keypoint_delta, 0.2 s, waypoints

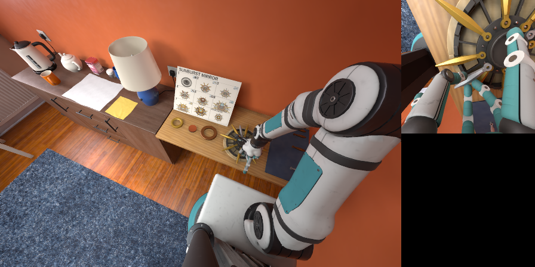R 274 774 304, 1 100 0, 100 -1 1, 15, tips 0 -15 147, 102 -33 139, 10 12 146, -10 13 147, -102 -33 138. Base. Camera 830, 0 87 50, 100 0 0

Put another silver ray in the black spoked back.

R498502501511499499482500498t500503498i500500500m499498499r502497498l500500500 B500500500
